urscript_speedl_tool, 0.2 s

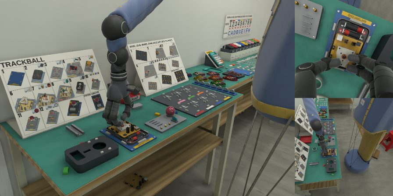R -95 449 836, 2 100 -2, -48 -1 -88, 15, tips 0 -20 158, 15 18 160, -15 18 160. Camera 483, 1 38 92, 100 -3 0

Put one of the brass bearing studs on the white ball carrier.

speedl(in_tool([0.066, -0.040, -0.051, 0.01, 0.01, -0.59]), a=5)
rq_move(237)
set_thumb([0.000, 0.007, -0.003])
set_index([0.000, -0.011, -0.004])
set_middle([0.000, -0.009, -0.003])
